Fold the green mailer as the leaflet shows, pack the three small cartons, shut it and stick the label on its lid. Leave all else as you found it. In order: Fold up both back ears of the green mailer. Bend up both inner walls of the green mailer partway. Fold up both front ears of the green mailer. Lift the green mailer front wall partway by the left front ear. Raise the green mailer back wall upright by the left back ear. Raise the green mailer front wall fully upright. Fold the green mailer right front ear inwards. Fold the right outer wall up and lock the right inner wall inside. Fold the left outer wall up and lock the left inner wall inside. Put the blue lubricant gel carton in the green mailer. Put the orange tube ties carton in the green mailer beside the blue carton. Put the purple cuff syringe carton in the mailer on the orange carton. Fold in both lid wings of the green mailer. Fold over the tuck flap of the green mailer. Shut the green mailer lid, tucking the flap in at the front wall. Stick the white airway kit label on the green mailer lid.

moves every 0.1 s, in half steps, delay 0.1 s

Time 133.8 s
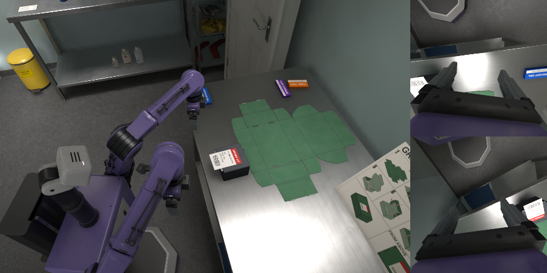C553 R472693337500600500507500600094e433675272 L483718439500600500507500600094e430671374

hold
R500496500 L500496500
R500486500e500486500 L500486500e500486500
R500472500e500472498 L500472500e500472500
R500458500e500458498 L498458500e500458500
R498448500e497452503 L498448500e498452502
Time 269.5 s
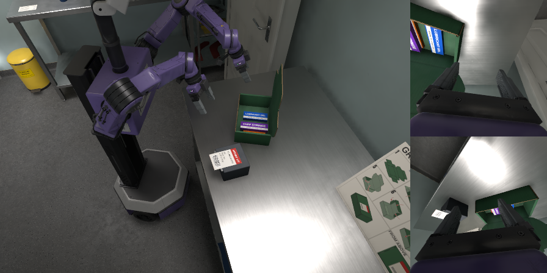C553 R499711449540589479535506593085e434638394 L545710502544590501504497600085e469654566

R598498430503456486500e512568404 L540498470490558481500
R595496434503456486500e508574412 L540496470490558481500
R596496432504456484500e506576419 L546494468490558481500
R596496432504456484500e504576429 L555496465490558481500
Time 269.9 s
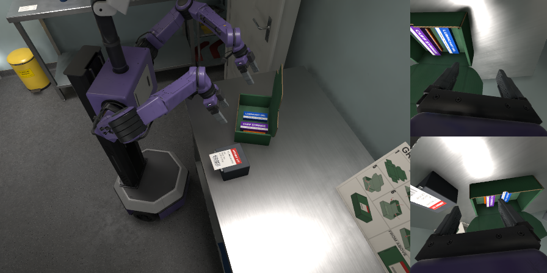C553 R517710437551586494508502600085e437650376 L552710496550583477540501591085e472663573

R598496430504456484500e504574439 L575496470493544486500
R598496432504456484500e505570452 L585498476494528490500
R597496434503458486500e511564468 L565500486497514495500
R598496440503464486500e524554487
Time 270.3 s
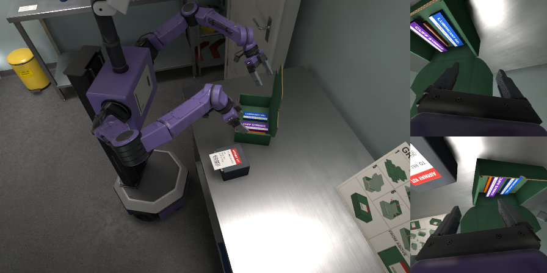C553 R534710425557581512480500598085e438664365 L566709491548578461562500578085e477671571

R603496452502474490500e541542509
R602496466501486494500e553528530 L498498500
R572498482501494496500
R536500494
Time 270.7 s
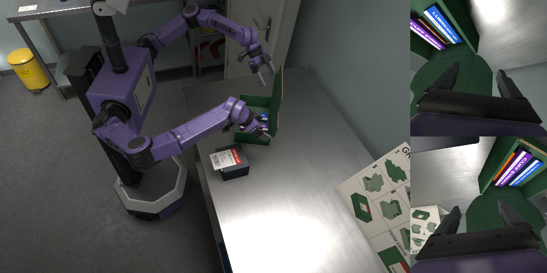C553 R553709416558578522465500594085e445672365 L568709490549578460564500577085e479672569

hold
hold
hold
hold
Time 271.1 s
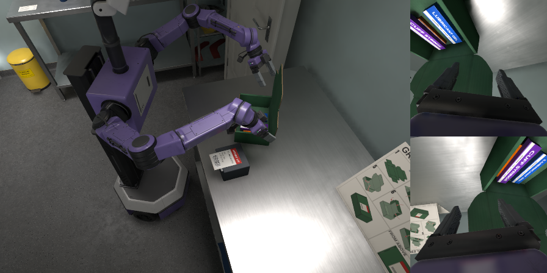C553 R555709415559578522465500594085e447673367 L568709490549578460563500577085e479672569

hold
R502500502
R502498502 L500500500
hold
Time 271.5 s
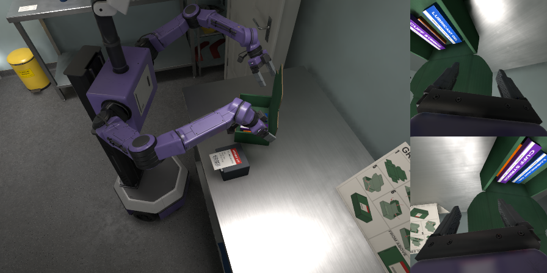C553 R555710415559577522465500594085e447673367 L568709490548578460563500577085e479672569

L502500502
hold
hold
hold
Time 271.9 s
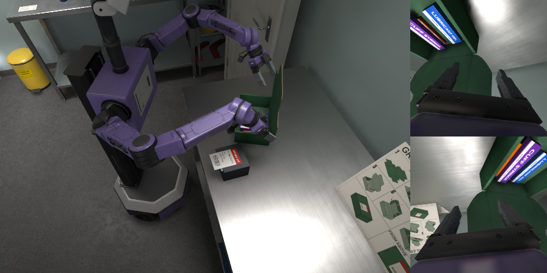C553 R556709416559577522465500594085e448673367 L568710491548578460563500577085e479672569

R501500504 L501500504
R508500510500500502500 L506500508
R527500508 L524500503
R542500505 L539500492
R538500515 L531500474
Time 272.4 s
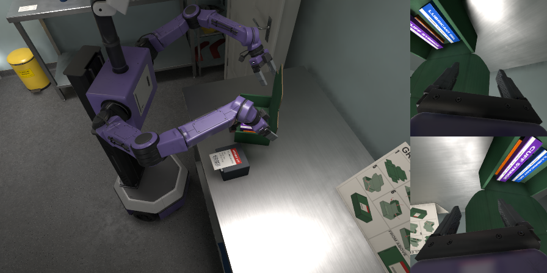C553 R558709417559578522465500594085e449673369 L570709491548578460563500577085e480673568

R522502528 L513500462
R505500534 L493500466
R494498527500500498500 L486500478
R489500520 L482502488
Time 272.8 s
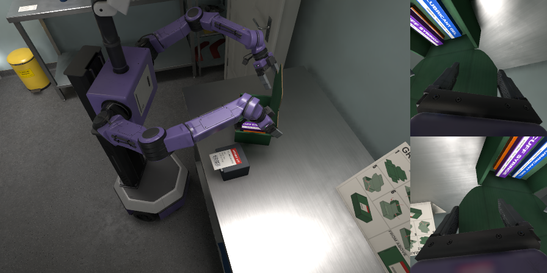C553 R562710421558578522465500594085e454673375 L573710486548578460563500577085e482672562

R486504517 L480504489
R478504517e492502488 L474502488
R471502520e489498487 L467502490e492498517
R466500525 L460500487
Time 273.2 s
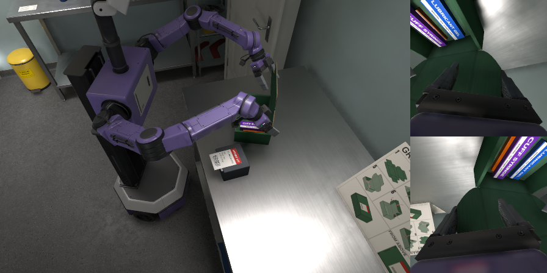C553 R559710423559578522466500594086e453672373 L569710485549578461563500578086e481671564

R462498530 L455498483
R463496537 L454496475
R469496536 L459496474500500502500
R481496530500508500500 L471496475500492502500
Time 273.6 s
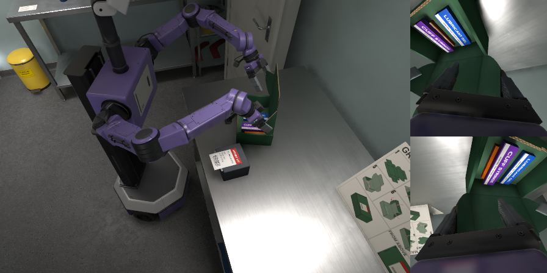C553 R553710428559578522465500594085e450670371 L562710482549578460563500578085e479670567

R492498527500518500500 L483496478500482500500
R499498524500524500500 L489498477500476500500
R499498524500524500500e510478529 L493498478500474500500e500476471
R500498516500516500500e508488520
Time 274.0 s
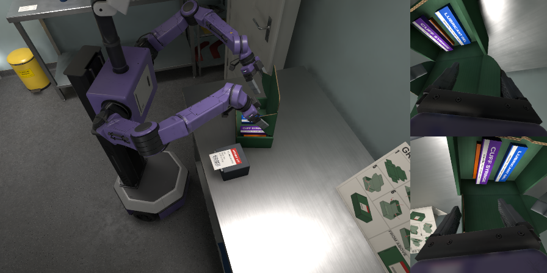C553 R552709433561578515476500597085e450666374 L559710479552578466554501584085e478665564

R500498508500508500500e504496509 L496500491500492500500
R499500504
hold
hold
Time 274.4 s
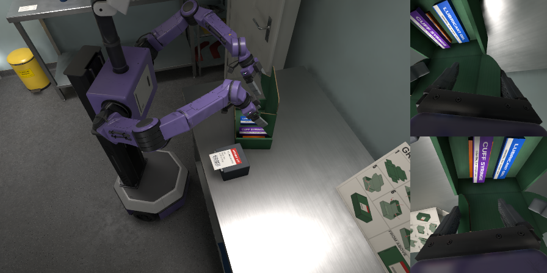C553 R552709434562578511482500598085e451664377 L559710477554578469548501587085e478664562

hold
R499500487500510498460 L493500494501482496460
R496502470501522494460 L485502493499462494460
R495502460501530494460 L479502491499448494460
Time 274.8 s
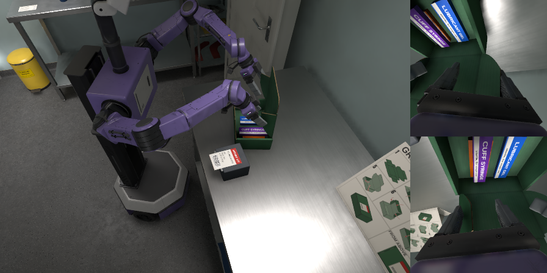C553 R552710433562578509486500599058e451664377 L558710477557578473543500590068e478663561

R492504455502532492460 L477502491499446494460e486454445
R494504455499532494466 L477504493499444494460e486458437
R497506460499530494500 L481504496499448494486e486464435
R500504473499520496500 L486504497499464496500e488474452
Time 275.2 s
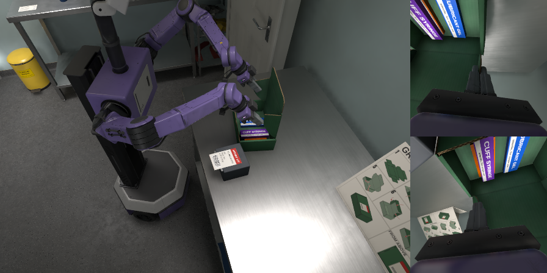C553 R550710425566575496506500600000e448661376 L554710476566575493510500599006e475654552

R497504487499510496500 L492504498499482496500e493486478
R490508498498504483500e487500485 L489510502498494483500e491486496
R481518502497502469500e480504473 L481520504499498467500e484482498
R477524501498500456500e477512466 L477526503498500456500
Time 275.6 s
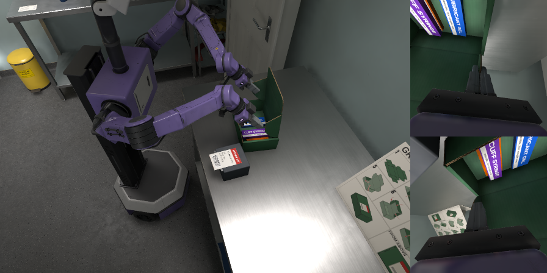C553 R549712422571570491513500599000e446659376 L552711476572569500498501600006e473650546

R475526500499498452500e483520467 L475530500498500456500
R479530501499498452500e495532470 L480532499498500456500
R483532502499500452500e506542473 L481536502498500456500
R485532503499500452500e516554477 L485538503496500456500
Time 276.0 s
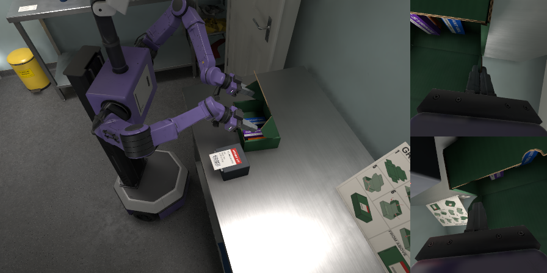C553 R545717422588546490512498599000e443662370 L548715476589545500499502600006e471647543

R489530504498500454500 L484550500496500456500
R495524503499498469500 L486554497498502471500
L489548495
hold
